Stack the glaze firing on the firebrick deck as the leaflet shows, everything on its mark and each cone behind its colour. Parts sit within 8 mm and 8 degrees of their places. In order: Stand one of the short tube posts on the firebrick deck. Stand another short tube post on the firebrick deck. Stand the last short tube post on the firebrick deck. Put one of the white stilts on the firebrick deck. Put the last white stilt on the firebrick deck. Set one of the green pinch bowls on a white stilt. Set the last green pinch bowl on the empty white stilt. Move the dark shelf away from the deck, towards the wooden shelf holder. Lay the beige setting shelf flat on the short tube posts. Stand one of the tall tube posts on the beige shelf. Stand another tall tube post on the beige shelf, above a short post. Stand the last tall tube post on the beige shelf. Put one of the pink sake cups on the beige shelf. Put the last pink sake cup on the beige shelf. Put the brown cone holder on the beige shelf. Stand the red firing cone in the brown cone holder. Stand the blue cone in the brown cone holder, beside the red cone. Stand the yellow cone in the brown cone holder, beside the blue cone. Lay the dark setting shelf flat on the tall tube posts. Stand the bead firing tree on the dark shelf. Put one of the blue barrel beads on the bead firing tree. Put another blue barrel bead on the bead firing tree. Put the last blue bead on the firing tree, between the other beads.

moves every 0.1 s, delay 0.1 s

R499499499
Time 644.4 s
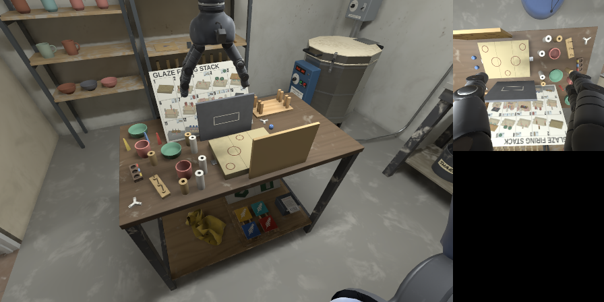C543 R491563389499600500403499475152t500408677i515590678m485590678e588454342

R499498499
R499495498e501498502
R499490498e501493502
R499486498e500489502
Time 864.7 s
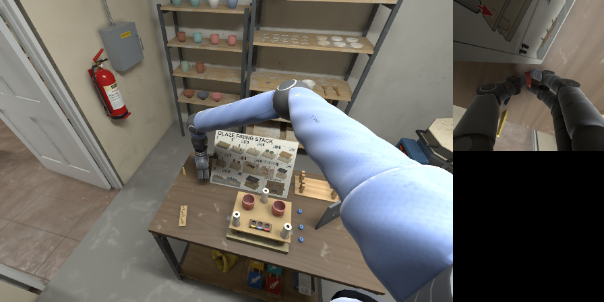C543 R468716431500600500513500401000t500487677i515513679m485508677e548574385

R500484498
R503476493500502500500
R508472485500505500500
R516471476500509500500
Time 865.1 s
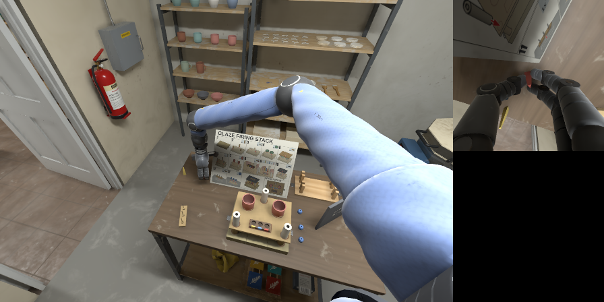C543 R468711430500600500512500401000t500488677i515513679m485508677e551571386

R521475468500511499500
R524477464500512499500e534490499
R523479463499513499500e532490498
R524480462499514499500
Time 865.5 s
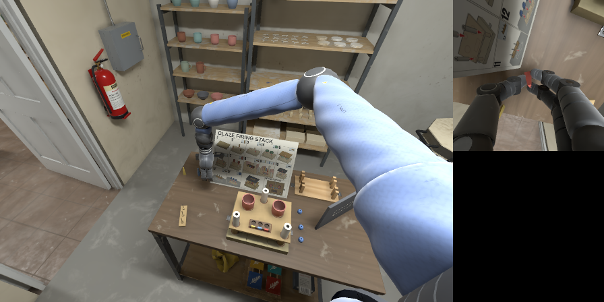C543 R476700418500600501497501400000t500488677i515513679m485508677e566565386

R524481462499513499500
R524480462499513499500
R524481462499513499500
R524481462499513499500e531492493
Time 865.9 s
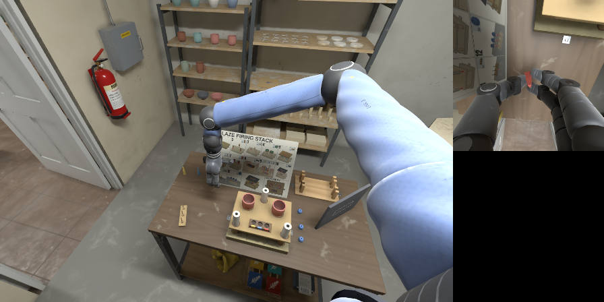C543 R487691402501600501477501403000t500488677i515513679m485508677e581561384

R525480462499513499500
R524481461499513499500
R524482462499513499500e523486493
R524482463499514499500e520476494
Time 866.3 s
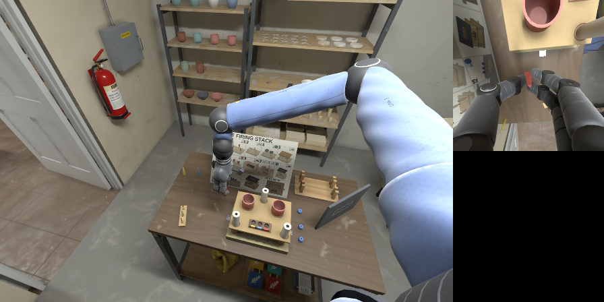C543 R497683386501600501459501409000t500488677i515513679m485508677e594558381

R524481463499514499500
R528485463499513499500
R531488464499513499500
R535493468499513499500e532496485
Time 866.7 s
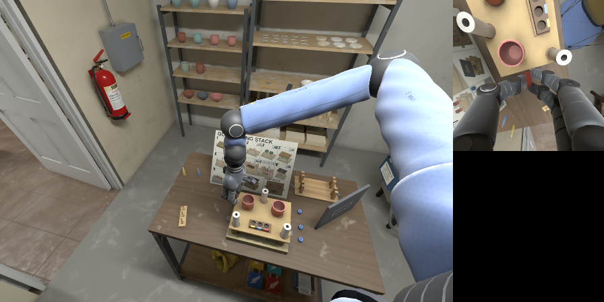C543 R509677370501600500441501419000t500488677i515513679m485508677e605552377

R538499471499513498500
R539503473499513498500
R540506474500512499500
R536511478500510499500
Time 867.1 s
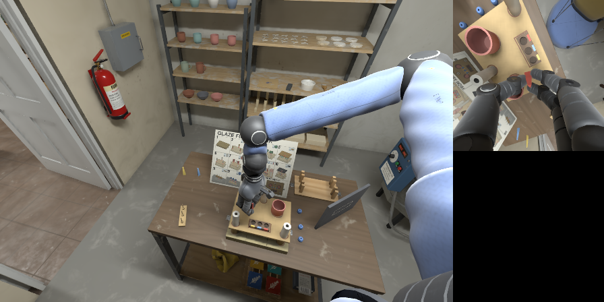C543 R525676357503600499426501432000t500488677i515513679m485508677e620551370

R529515482500509499500
R517517488
R506516494500502499500e506509496
R500510498e503505499
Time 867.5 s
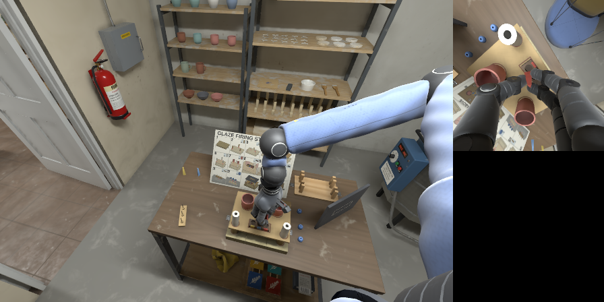C543 R537682350503600499418502442000t500488677i515513679m485508677e631556364

Re504502498
hold
R500498498
hold
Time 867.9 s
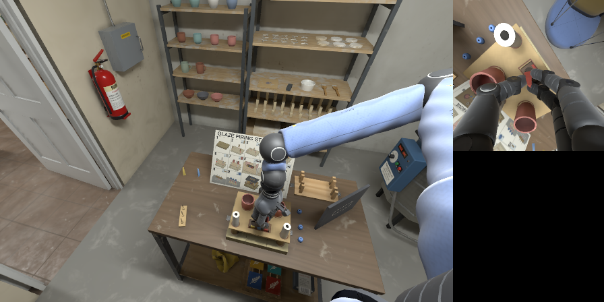C543 R538685350504600499418502443000t500488677i515513679m485508677e631558363

hold
R498499499
hold
hold
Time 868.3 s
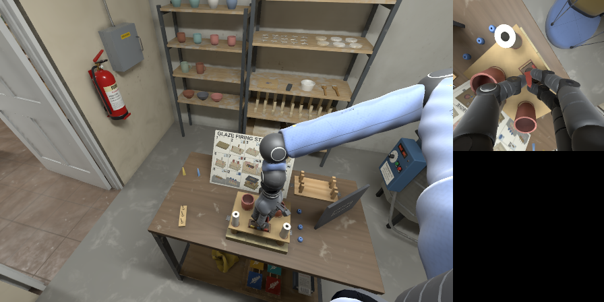C543 R537685350504600499418502443000t500488677i515513679m485508677e630558364

hold
R500500498500500501500
R501502498
R502502499500500501500
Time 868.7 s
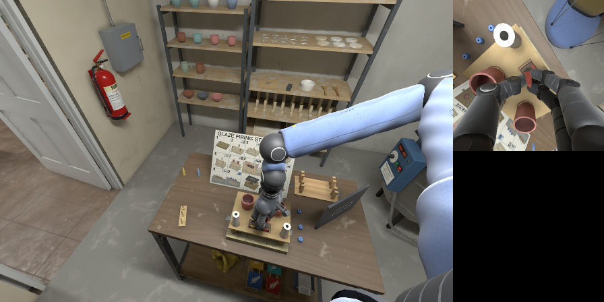C543 R538686350503600499418502443000t500488677i515513679m485508677e631558363

R500501499
R499501499
R499501498
R499501498
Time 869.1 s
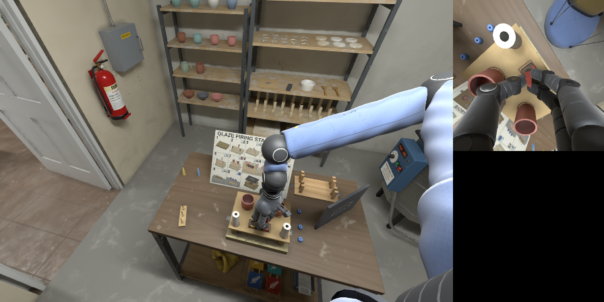C543 R538687350502600499418501443000t500488677i515513679m485508677e632559363

R499502498
R499503499
R500503499
R499502499
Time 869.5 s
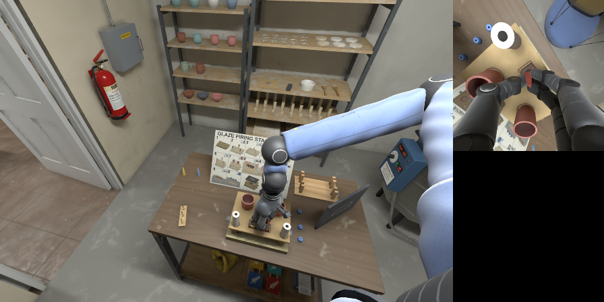C543 R538688350502600499418501443000t500488677i515513679m485508677e632560363

R499502499
R499501499
R499500498
hold
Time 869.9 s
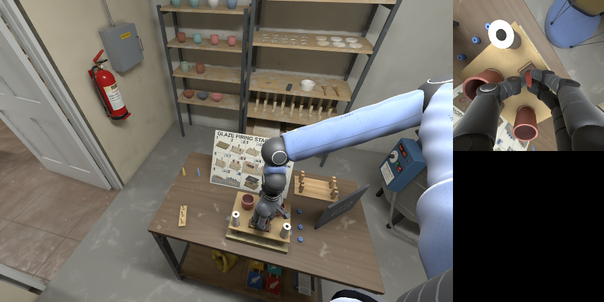C543 R538690350502600499418501443000t500488677i515513679m485508677e632561362

hold
hold
Rt500501499i500497499
Rt500501500i500499500
Rt500498500i500502500m500502500
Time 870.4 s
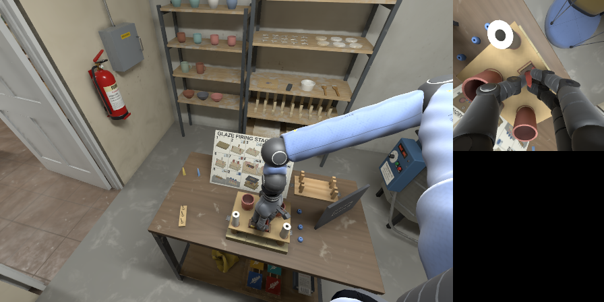C543 R538690350502600499418501443000t500487677i515513679m485508677e632561363

Rt500497500i500503500m500503500
Rt500496500i500504500m500505500
Rt500494499i500506499m500507500
Rt500496500i500503499m500507501
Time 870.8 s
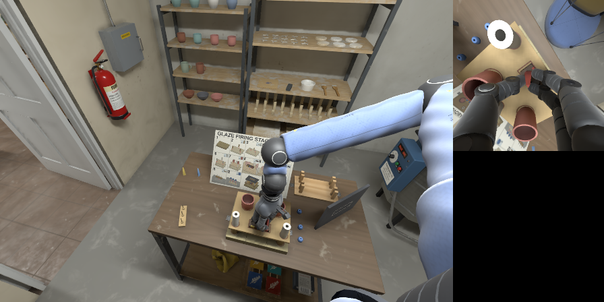C543 R538690350502600499418501443006t500484677i515516679m485510677e632561363

hold
Rt500499500m500503501
hold
Rm500501500
Rm500501500
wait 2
R499489499t500498500i500502500m500503500
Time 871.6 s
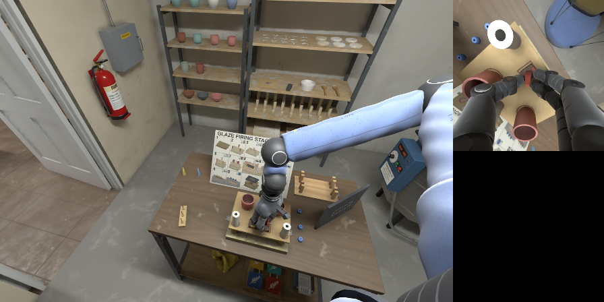C543 R538690350502600499418501443015t500480677i515519678m485518678e632561363

R499478499e505486497
R498469501e506480497
R494465505e503480499
R482473517e489483508
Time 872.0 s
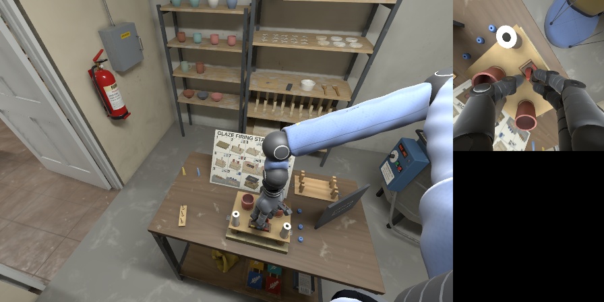C543 R538681350502600499418501443019t500478677i515520678m485520678e633555362

R470487530499499500500
R464497538
R464502538500499500500
R465504537501499500500e470501517
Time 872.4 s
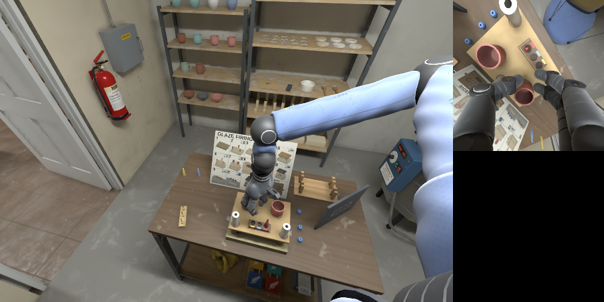C543 R527676362502600498419500442020t500478677i515520678m485521678e623552369

R465505536501498500500e468501517
R465505536e468503516
R465506536501499501500e469504514
R465509536501499501500e468507513
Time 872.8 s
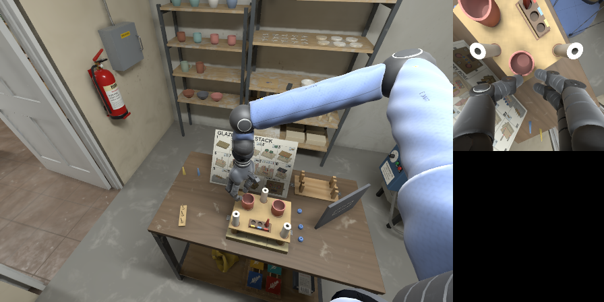C543 R512677378502600498420501440020t500478677i515520678m485521678e608551376

R465509537501499501500e467508512
R465509536501499501500e465507512
R466508536
R465508536502499501500
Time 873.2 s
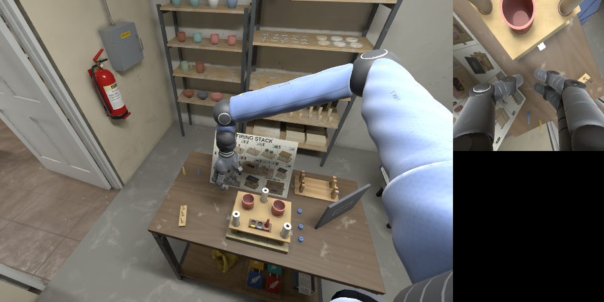C543 R498682395501600498421500439020t500478677i515520678m485521678e592553381

R465508537502498501500
R466509536
R466510536501499500500e456508507
R466509536501499500500
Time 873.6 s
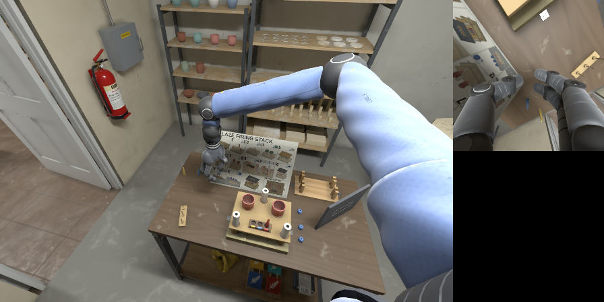C543 R483686412501600499422500437020t500478677i515520678m485521678e576557385

R465508537
R466510536502499501500
R467512535502498501500
R472515531
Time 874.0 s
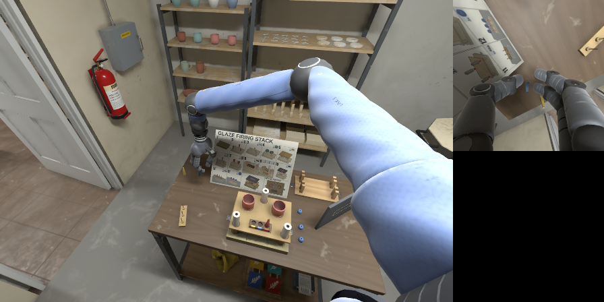C543 R468690428501600498423500436020t500478677i515520678m485521678e556560387

R477516527
R486516517
R492515508
R497508503
